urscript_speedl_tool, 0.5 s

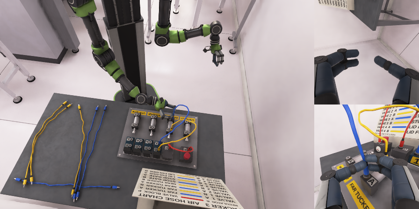R 124 983 492, 67 8 -74, -74 -3 -67, 0, tips 0 -9 126, 12 5 132, -12 9 131. L 429 874 825, 19 47 -86, 2 88 48, 31, tips 0 24 129, 12 -24 130, -12 -24 130. Base. Camera 1073, 2 86 51, 100 -2 0

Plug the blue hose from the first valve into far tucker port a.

speedl(in_tool([-0.013, 0.000, -0.003, 0.00, 0.00, 0.00]), a=5) # right
rq_move(255) # right
set_thumb([0.000, 0.000, 0.000]) # right
set_index([0.000, 0.000, 0.000]) # right
set_middle([0.000, 0.000, 0.000]) # right
speedl(in_tool([0.000, 0.000, -0.001, 0.00, 0.00, 0.00]), a=5) # left
rq_move(192) # left
set_thumb([0.000, 0.000, 0.000]) # left
set_index([0.000, 0.000, 0.000]) # left
set_middle([0.000, 0.000, 0.000]) # left
set_base([0.000, 0.000, 0.000])
